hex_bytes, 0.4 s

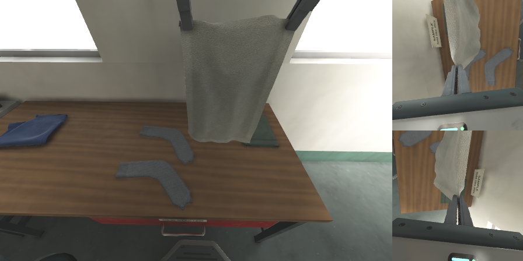R 217 66 402, -7 91 41, 6 -41 91, 4. L -21 67 409, 9 91 40, 1 40 -92, 4. Base. Head 2 46. Camera 1439, 0 72 69, 100 0 0

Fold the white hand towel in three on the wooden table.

800801800800800800FFF800800800800800800FFF808DB77F9800800
